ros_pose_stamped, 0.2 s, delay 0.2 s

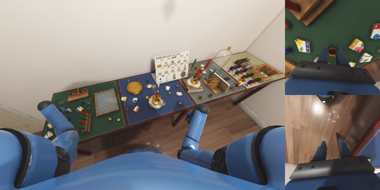R 394 -405 824, 0 0 -100, 66 75 0, 41. L 417 640 842, 0 0 -100, -84 55 0, 26. Base. Head -1 54. Camera 103 0 1621, 58 -1 -81, -1 -100 0
right_pose: {position: {x: 0.3938, y: -0.4052, z: 0.8241}, orientation: {x: 0.352, y: 0.936, z: 0.000, w: 0.000}}
right_gripper: {position: 0.0411}
left_pose: {position: {x: 0.4169, y: 0.6395, z: 0.8418}, orientation: {x: -0.475, y: 0.880, z: 0.000, w: 0.003}}
left_gripper: {position: 0.0262}
base: {forward: 0.0000, left: 0.0000, turn_left: 0.000}
head: {pan: -0.010, tilt: 0.950}

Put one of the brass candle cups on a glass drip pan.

right_pose: {position: {x: 0.3936, y: -0.4056, z: 0.8240}, orientation: {x: 0.352, y: 0.936, z: 0.000, w: 0.000}}
left_pose: {position: {x: 0.4617, y: 0.5885, z: 0.9111}, orientation: {x: -0.492, y: 0.870, z: 0.009, w: 0.033}}
left_gripper: {position: 0.0215}
base: {forward: 0.0001, left: 0.0001, turn_left: 0.000}
